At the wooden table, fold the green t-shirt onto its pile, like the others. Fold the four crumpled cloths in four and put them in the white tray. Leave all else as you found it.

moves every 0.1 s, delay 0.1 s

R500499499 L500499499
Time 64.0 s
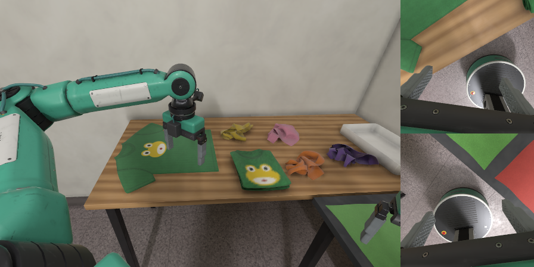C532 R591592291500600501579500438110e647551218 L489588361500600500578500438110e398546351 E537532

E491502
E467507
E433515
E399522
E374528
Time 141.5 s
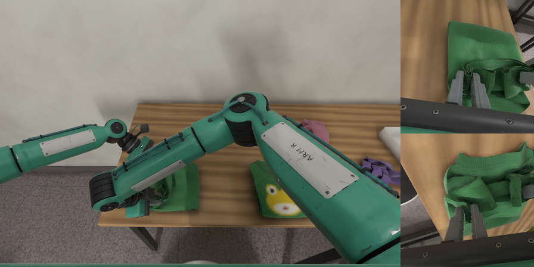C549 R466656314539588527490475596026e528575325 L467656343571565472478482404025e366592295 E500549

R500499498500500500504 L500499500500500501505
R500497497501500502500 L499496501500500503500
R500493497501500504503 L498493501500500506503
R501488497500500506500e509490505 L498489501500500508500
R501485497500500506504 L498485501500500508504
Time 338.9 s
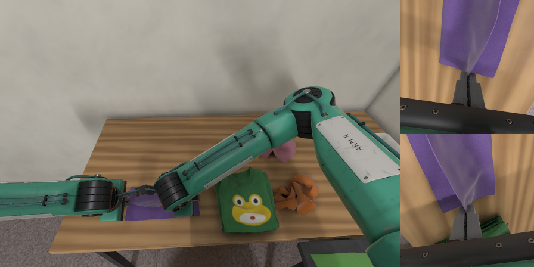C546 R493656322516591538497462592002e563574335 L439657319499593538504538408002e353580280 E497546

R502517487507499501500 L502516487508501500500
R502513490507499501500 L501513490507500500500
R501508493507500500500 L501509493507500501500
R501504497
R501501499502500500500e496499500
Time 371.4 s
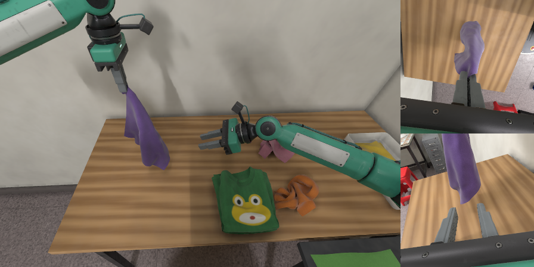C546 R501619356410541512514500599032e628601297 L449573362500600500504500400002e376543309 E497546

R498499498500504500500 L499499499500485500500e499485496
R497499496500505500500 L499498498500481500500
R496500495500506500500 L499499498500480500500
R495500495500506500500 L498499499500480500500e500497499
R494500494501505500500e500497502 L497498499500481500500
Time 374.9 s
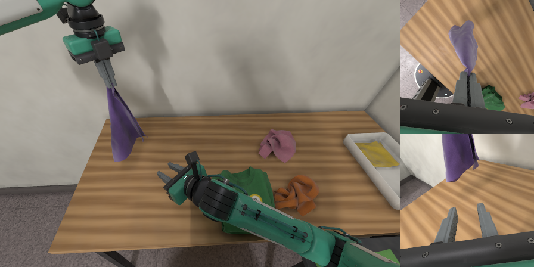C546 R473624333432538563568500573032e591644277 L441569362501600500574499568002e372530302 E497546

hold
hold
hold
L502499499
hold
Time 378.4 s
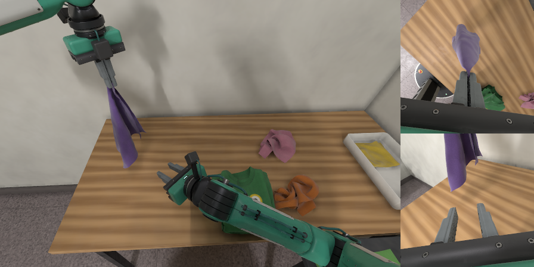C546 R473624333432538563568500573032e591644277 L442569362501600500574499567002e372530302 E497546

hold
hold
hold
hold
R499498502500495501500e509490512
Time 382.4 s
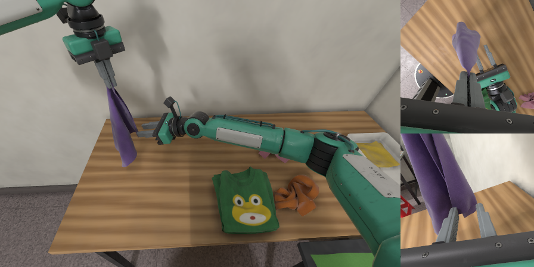C546 R448620371407531521522500598029e585598324 L442569362501600500574499567002e372530301 E497546

hold
hold
hold
hold
hold
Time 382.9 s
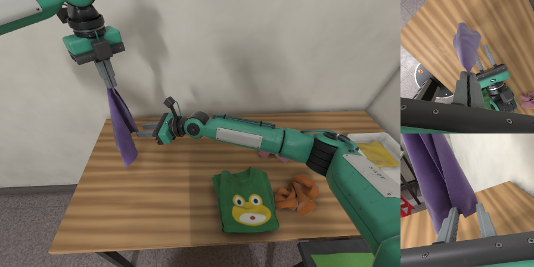C546 R448620371407531521522500598029e585598324 L442569362501600500574499567002e372530301 E497546

hold
hold
hold
R504497497
R507496496500500500503
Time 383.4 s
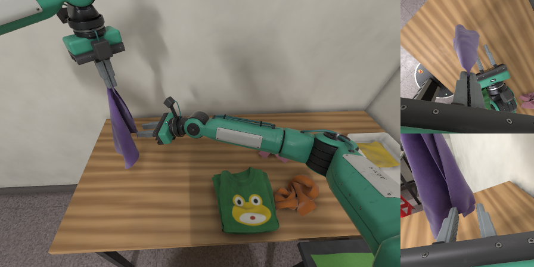C546 R448620371407531521522500598029e585598324 L442569362501600500574499567002e372530301 E497546

R512495495
R515494494
R517493493
R517493493
R513495493
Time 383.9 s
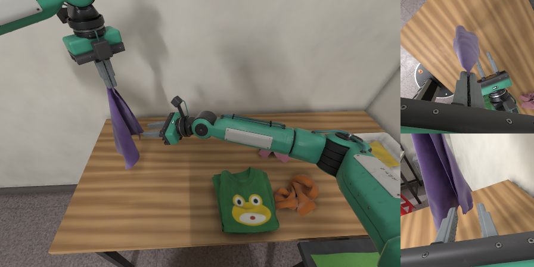C546 R455617369407531521522500598032e593597322 L442569362501600500574499567002e372530301 E497546

R509496495e508496499
hold
R502498498
hold
hold
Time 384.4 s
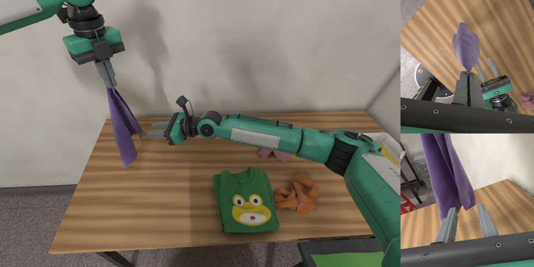C546 R458617368407531521522500598032e595596322 L442569362501600500574499567002e372530301 E497546

hold
hold
hold
hold
hold
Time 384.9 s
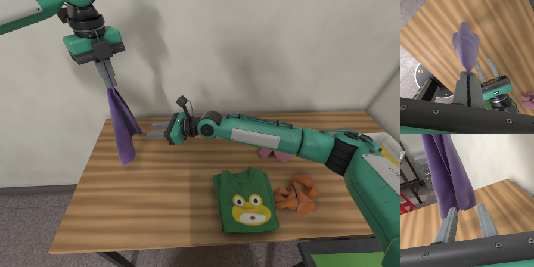C546 R458617368407531521522500598032e595596322 L442569362501600500574499567002e372530301 E497546

hold
hold
hold
hold
hold
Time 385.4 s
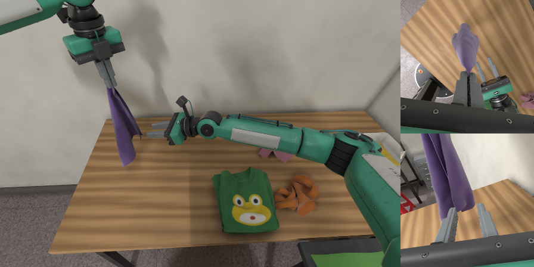C546 R458617368407531521522500598032e595596322 L442569362501600500574499567002e372530301 E497546

hold
hold
hold
hold
hold
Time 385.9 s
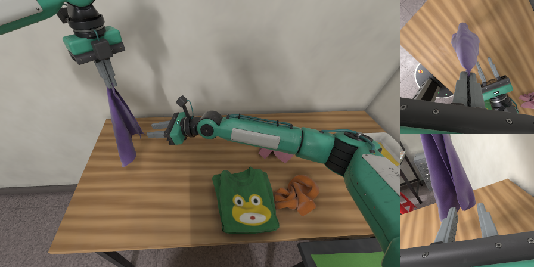C546 R458617368407531521522500598032e595596322 L442569362501600500574499567002e372530301 E497546

hold
hold
hold
hold
hold
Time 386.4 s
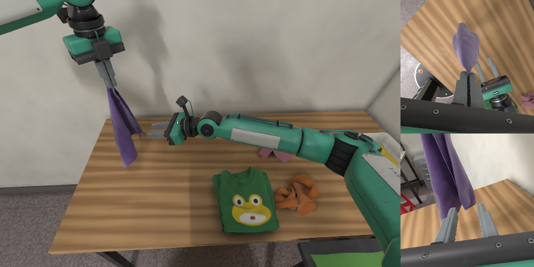C546 R458617368407531521522500598032e595596322 L442569362501600500574499567002e372530301 E497546

hold
hold
hold
hold
hold
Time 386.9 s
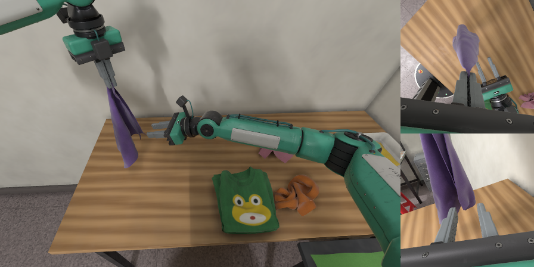C546 R458617368407531521522500598032e595596322 L442569362501600500574499567002e372530301 E497546

hold
R498499498
R497500497
R495501497
R493502497
R491503498
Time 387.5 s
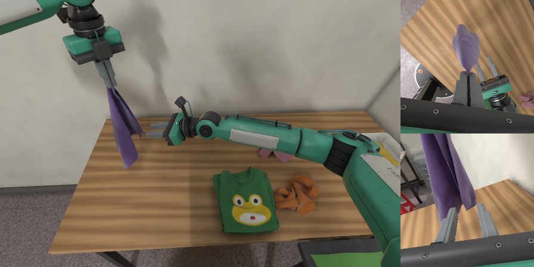C546 R456617367407531521522500598032e593596322 L442569362501600500574499567002e372530301 E497546

R491503499
R490503500
R490503501
R491502501
R494501500
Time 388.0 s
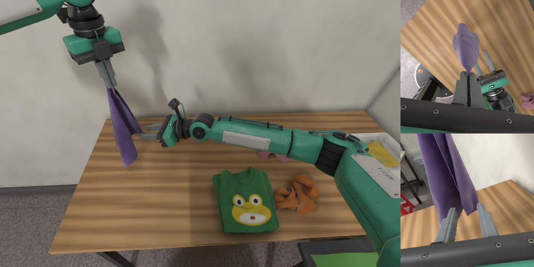C546 R451619368407531521522500598032e588598324 L442569362501600500574499567002e372530301 E497546

hold
hold
R501499499
hold
hold
hold
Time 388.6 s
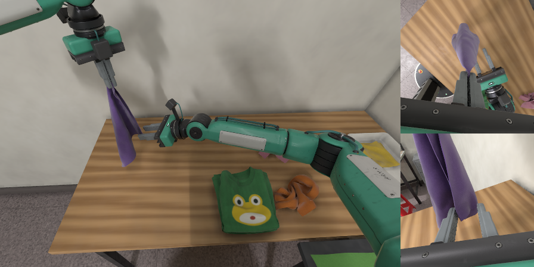C546 R450620368407531521522500598032e587598324 L442569362501600500574499567002e372530301 E497546

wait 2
R500499497500500500494
R500499497500500500487
R500499497
R501498497500500500494
R501498497
R500499497500500500494
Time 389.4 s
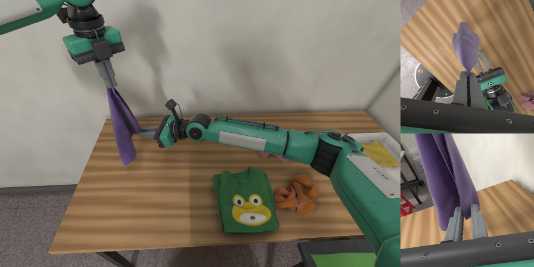C546 R449620368407531521522500598013e588598324 L442569362501600500574499567002e372530301 E497546

R500499497
R500499496500500500495
hold
hold
hold
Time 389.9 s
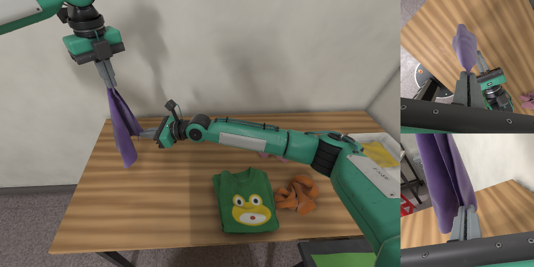C546 R449620367407531521522500598002e587598323 L442569362501600500574499567002e372530301 E497546

hold
hold
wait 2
R502498497500500497500 L501499498500507501500
R505498496499499495500 L501500497500514501500
R508497495499498494500 L501501496501518500500
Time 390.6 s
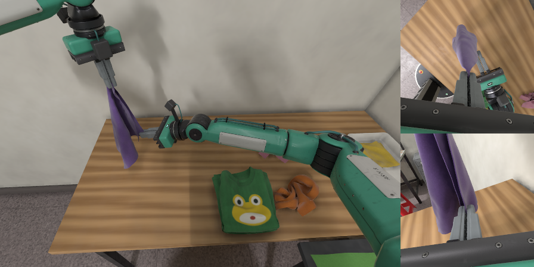C546 R450620367408534520522500598002e588597324 L442569362500600500578500562002e372531302 E497546

R512497495499498493500 L500501495500518500500
R514496494499498493500 L499502493500518500500
R516496492499498493500 L500503492500518500500e497502498
R518496491499498493500 L500503492500518500500
R519496491499498493500 L500503492500518500500
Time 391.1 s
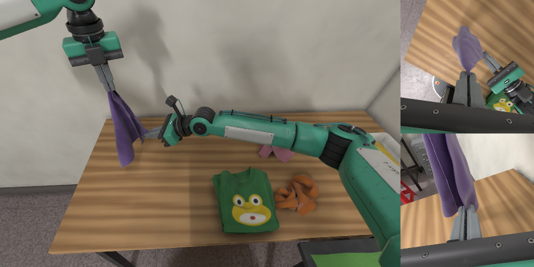C546 R456619364412545517518500598002e593590325 L441571359500600500594500534002e370532300 E497546

R519495491499497494500e512485501 L500505491500518500500
R519495490498497494500 L499505491500518500500
R518495491498498493500 L499504491500518500500
R516496490499498493500 L500504490500518500500
R514495490500498492500 L500504490500518500500
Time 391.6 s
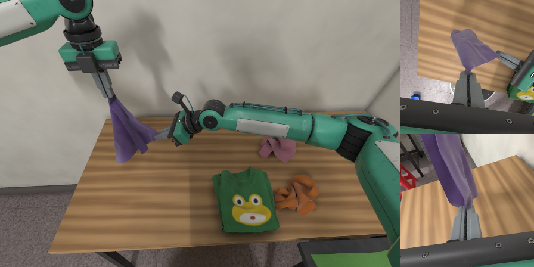C546 R466617360418556512515500599002e600582325 L440574355500600500600500502002e367535299 E497546

R514495489499498491500 L499504490500517500500
R514495490499498491500 L499504490500517500500e496503497
R513495489499497491500 L500505489500517500500e496503497
R513494488499497490500 L500505489500517500500e496504497
R513494487499498490500 L500506488500517500500
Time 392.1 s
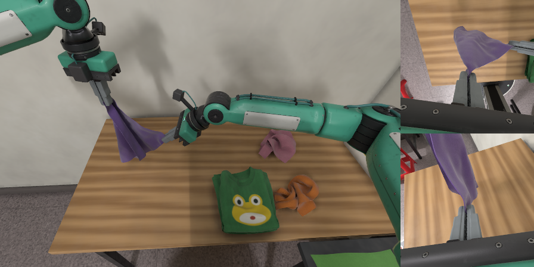C546 R472615355427568508511500599002e602574326 L440577350500600500596500471002e365538297 E497546

R513493487500498491500 L500506487500517500500
R513493486500497491500 L500506487500517500500
R513493486499497491500 L499506487500517500500
R512493486499498491500 L499506486500517500500
R511492485499498491500 L500506485500517500500
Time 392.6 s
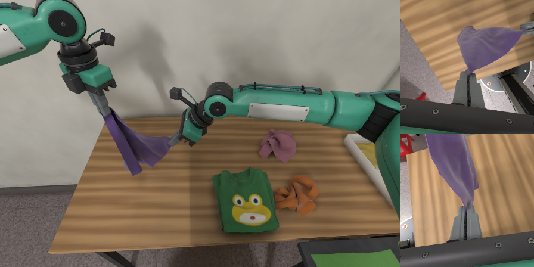C546 R479612348439579504507500600002e603566326 L439580344500600500582500443002e361541294 E497546

R511492484499498490500 L500506485500517500500
R510492483499498490500 L500507484500517500500
R510492483499498490500e494482503 L500507483500517499500e494503493
R509491482498497490500e492480503 L500507482498516499500
R509489480497497490500 L499507481497516499500
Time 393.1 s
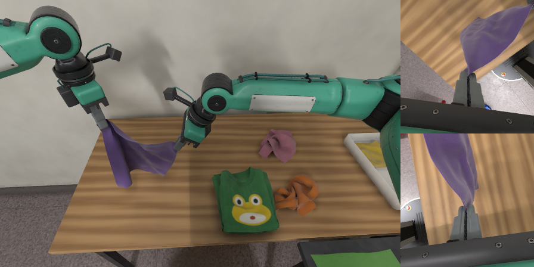C546 R484608340454589501504501600002e601557328 L438585336501600500561499420002e358543290 E497546

R509488479497497489500 L500508480497516499500
R509486478497497489500 L500508478496515498500
R508486476496497489500 L500507476496515498500
R508486475496497489500 L500508476496515499500
R508487476496497488500 L500508476497515499500
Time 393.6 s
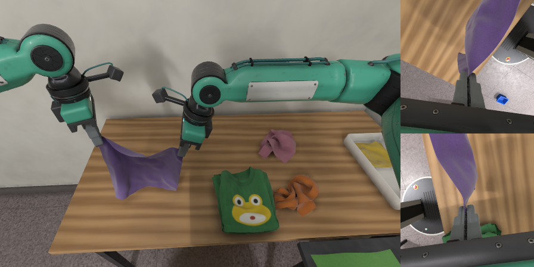C546 R488602329472596493499507600002e596548329 L438589326502600493536493407002e355547287 E497546

R507489476496497489500 L500507476496515499500
R506491476496497489500 L501506476496516499500
R505494477496497489500e482486503 L501506477496515499500
R505497477496498492500 L501505478496510499500
R504498477496499495500 L501504478496504499500e496501494
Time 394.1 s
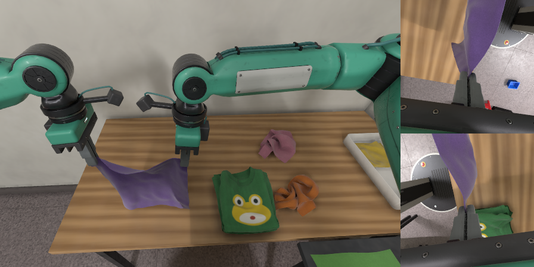C546 R491597317492599486496514599002e587540331 L437593314501599486510486402002e353550284 E497546

R504499476496499497500 L502504477496501499500
R504499475496499497500 L503504475496501500500
R504500475496499497500 L502505475496501500500
R504499476496499497500 L502504476496501499500
R504500477496499497500 L502504477496501499500
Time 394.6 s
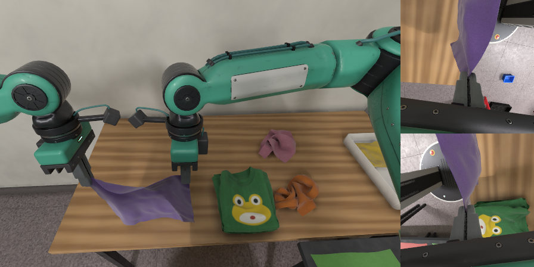C546 R492597305498598479496521598002e584540332 L438596302501598479507479402002e350551280 E497546

R503500479496499496500 L502503479496501500500
R503500481496499496500 L502502482495501500500
R503499484496500497500e494499501 L502501485495502499500
R502499488496500497500 L501501489496502499500
R502499492496499497500 L501501492496501500500
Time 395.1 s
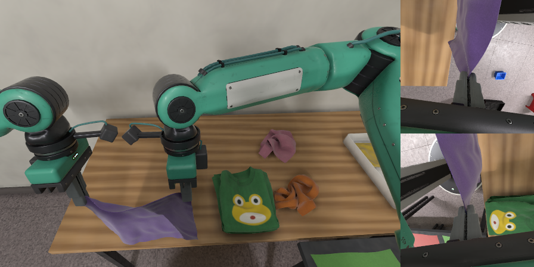C546 R493597295504596472497528596002e580540332 L438598293502596472504471404002e350552279 E497546

hold
hold
L502499499
hold
hold
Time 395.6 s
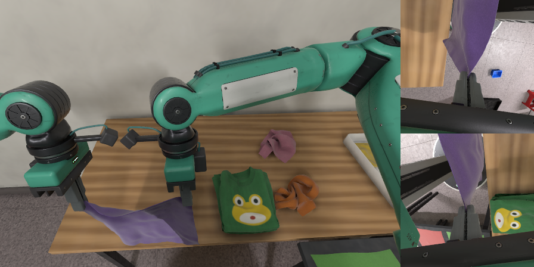C546 R493597294507595469496531595002e580540333 L438598292502595469504469405002e350552279 E497546

hold
R501500499
R501500500
hold
hold
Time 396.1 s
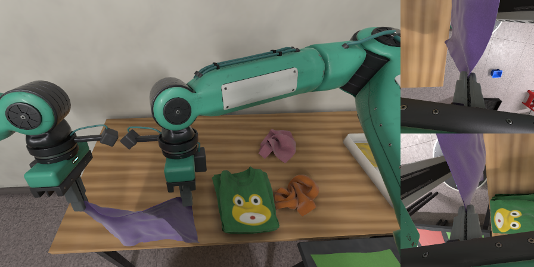C546 R493598294507595469496531595002e580540333 L438598292502595469504469405002e350552279 E497546

hold
hold
hold
hold
hold
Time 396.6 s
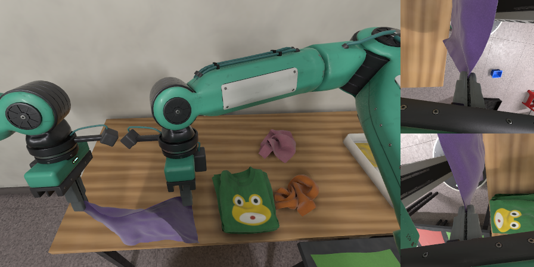C546 R493598294507595469496531595002e580540333 L438598292502595469504469405002e350552279 E497546

hold
hold
hold
R501500498499500500500 L501499498
R502502494497500500500 L501501495498500500500
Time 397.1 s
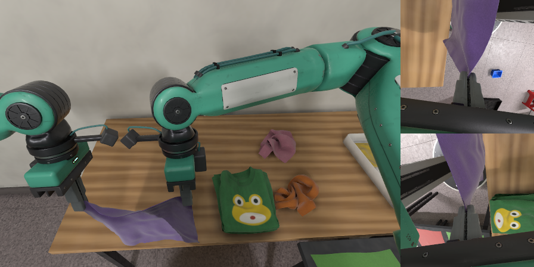C546 R493598294507595469496531595002e580541333 L438598292502595469504469405002e350552279 E497546

R502504490495500500500 L500503490495500499500
R503507485494500500500 L500506485493500499500
R503509481493500500500 L499509481493500500500
R503512481493500499500 L500511481494500500500
R503513483494500499500 L500513483494501500500e499505498
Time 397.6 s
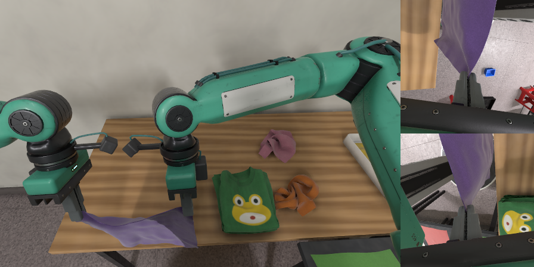C546 R494601288507591460496540592002e579547334 L437602285502592460504460408002e348555277 E497546

R502516487495500500500 L501515487495501500500
R502518491496500500500 L501518490496500500500
R502521493497500500500 L502521492497500500500
R501522493497500500500e500516501 L501522494497500500500
R501522494497500500500e500516501 L501522495497500500500
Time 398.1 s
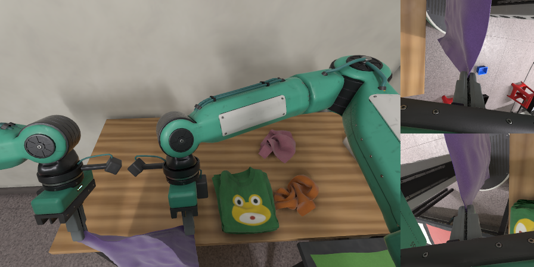C546 R495611283508588453497547588002e579556335 L437612280502588453503453412002e348561277 E497546

R501521497497500500500 L501521497497500500500
R501519503 L501518503499500500500
R501517509501500500500 L501516509501500500500
R500514517 L500514516502500500500
R500513522502500501500 L499513522502500500500
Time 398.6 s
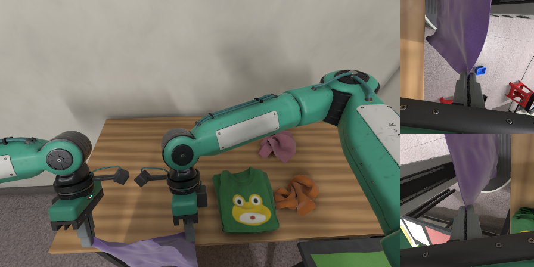C546 R494621284508587451497549587002e579562334 L437622282502587451503451413002e349565279 E497546

R500513526e505502499 L499512526502500500500e506502510
R500512526502500500500e502501500 L500512526502500500500e505500510
R500511525503500500500 L500512525503500500500
R500512523504500500500 L499512524504500501500
R500512524504500500500 L499511523504500501500
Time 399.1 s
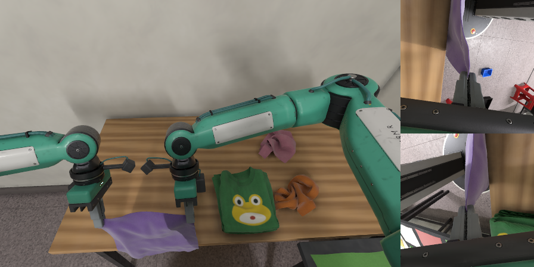C546 R494628298507588454496546588002e581563334 L437628295503589454503454411002e352566283 E497546

R499512524504500500500 L500511524504500500500
R499511524504500501500 L500511525504500500500
R499510524504500501500 L500510525504500501500
R500509525504500500500e499500500 L499509524504500501500
R500508525504500500500e496496501 L500508524504500500500
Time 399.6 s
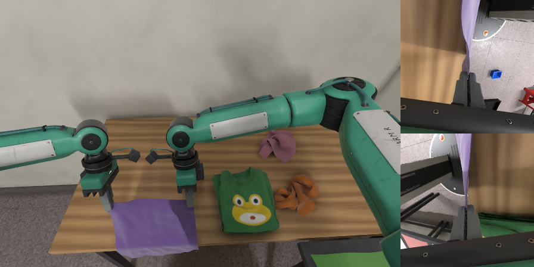C546 R493634311507591460496541591002e580565334 L436634309502591459503459409002e355568287 E497546

R500507525505500500500e497496501 L499507525505500500500
R500506524505500500500 L499506525505500500500
R499504525505500501500 L500504526506500501500
R500505525505500501500 L500505525505500501500e507498510
R500505525505500501500 L500504525505500500500
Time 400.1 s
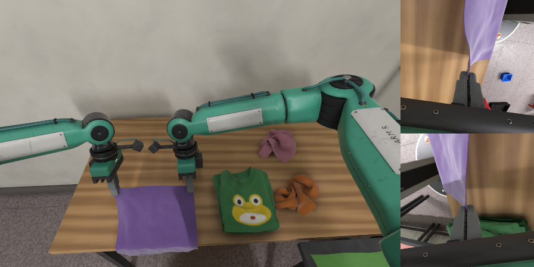C546 R493638325507594467496533594002e579564334 L436638322502594467504467406002e359568292 E497546

R500504525506500500500 L499503525505500500500
R499503524506500500500 L499503523506500501500
R499502523505500500500 L499502522506500501500
R500501522505500501500 L500501522505500500500
R500501522505500501500e495495501 L500501523505500500500
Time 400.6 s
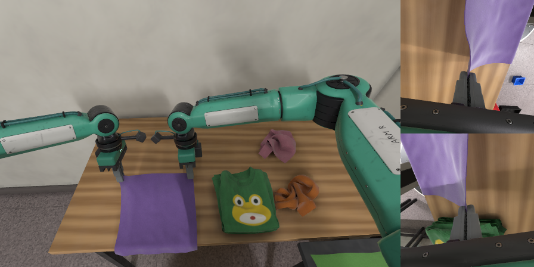C546 R492640338507597475496525597002e577564334 L435640335501597475504475403002e361569295 E497546

R500501524505500500500e494496501 L500500524505500500500
R499501524505500500500e493498501 L500500524505500500500
R500501523505500500500 L499500523505500501500
R500500522505500501500 L499500522505500501500
R500500519505500501500 L500500520505500500500
